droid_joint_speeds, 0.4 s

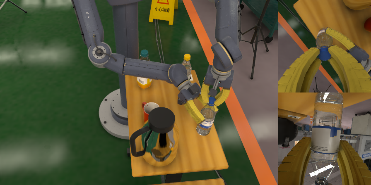R joints 53 6 -79 70 0 -57 97, 792 88 868, 91 23 -35, -24 97 0, 58. L joints 91 5 -112 40 -100 92 144, 786 87 971, 1 0 -100, -66 -76 0, 18. Camera 1293 -417 1731, -63 24 -74, 37 93 -1

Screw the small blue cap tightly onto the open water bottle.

[0.00, 0.00, 0.00, 0.00, 0.00, 0.00, 0.00, 0.55, 0.00, -0.01, -0.02, -0.02, 0.02, 0.02, -0.54, 0.87]
